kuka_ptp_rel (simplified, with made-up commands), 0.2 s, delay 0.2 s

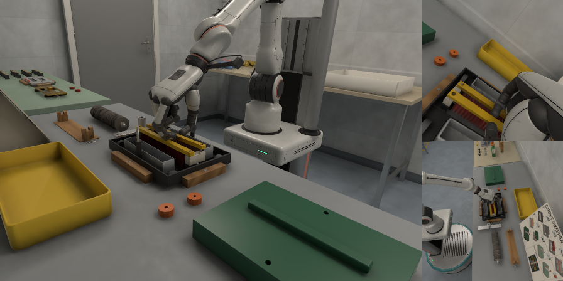R joints -13 -2 122 -29 29 24, 591 112 877, 1 0 -100, 100 -2 1, 2, tips 24 49 154, 26 82 155, 9 64 90, -15 60 80, -31 60 73. Torso joints 362. Camera 1016 686 1145, -65 -67 -35, -73 68 4

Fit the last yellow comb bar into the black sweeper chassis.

PTP_REL {A1 -0.09, A2 -0.62, A3 -0.59, A4 0.43, A5 1.34, A6 -1.18}
GRIP(3.6)
